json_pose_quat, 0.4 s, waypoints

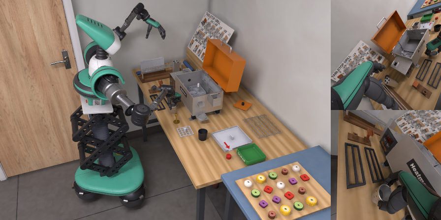R 466 -148 53, 0 0 -100, 68 73 0, 44, tips 15 16 124, 24 75 125, 7 75 125, -10 40 62, -21 39 56. L 463 203 403, -1 0 -100, -91 42 1, 96, tips 15 12 123, 21 -106 124, 4 -106 125, -13 -107 122, -28 -104 102. Base. Camera -51 -1817 1265, 22 78 -58, 96 -29 -4
{"right": {"position": [0.466, -0.148, 0.053], "rotation": [0.000, 0.366, 0.931, 0.000], "gripper": 0.044, "thumb": [0.015, 0.016, 0.124], "index": [0.024, 0.075, 0.125], "middle": [0.007, 0.075, 0.125], "ring": [-0.010, 0.040, 0.062], "little": [-0.021, 0.039, 0.056]}, "left": {"position": [0.463, 0.203, 0.403], "rotation": [0.002, 0.537, -0.844, -0.003], "gripper": 0.096, "thumb": [0.015, 0.012, 0.123], "index": [0.021, -0.106, 0.124], "middle": [0.004, -0.106, 0.125], "ring": [-0.013, -0.107, 0.122], "little": [-0.028, -0.104, 0.102]}, "base": [0.000, 0.000, 0.000]}

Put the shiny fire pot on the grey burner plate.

{"right": {"position": [0.466, -0.149, 0.067], "rotation": [0.001, 0.365, 0.931, 0.000], "gripper": 0.029, "thumb": [0.016, 0.038, 0.120], "index": [0.023, 0.063, 0.123], "middle": [0.006, 0.064, 0.122], "ring": [-0.010, 0.041, 0.057], "little": [-0.021, 0.041, 0.052]}, "left": {"position": [0.462, 0.203, 0.403]}}
